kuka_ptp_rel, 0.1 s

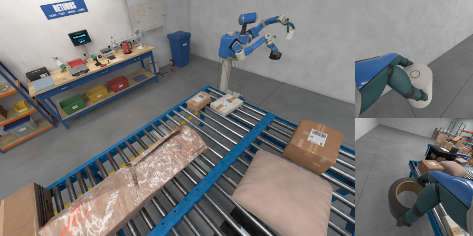R joints 61 74 -28 122 63 -99 102, 566 -243 1244, 28 31 -91, 74 -68 0, 96, tips 15 -14 121, 21 111 120, 4 107 125. L joints 41 104 -10 119 -109 89 -72, 526 420 1319, 51 -15 -85, -40 -91 -8, 88, tips 15 0 125, 22 -108 123, 4 -98 126. Torso joints 675. Base. Camera 937 -2213 2012, -53 49 -69, 74 67 -10

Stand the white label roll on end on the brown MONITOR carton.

R: PTP_REL {A1 0.03, A2 0.03, A3 0.06, A4 0.14, A5 0.05, A6 -0.10, A7 0.10}
R: GRIP(93.8)
L: PTP_REL {A1 -0.42, A2 0.54, A3 0.20, A4 0.04, A5 0.34, A6 -0.47, A7 0.12}
L: GRIP(72.5)
SET_base({forward 24.3, left 3.1, turn_left -1.16})
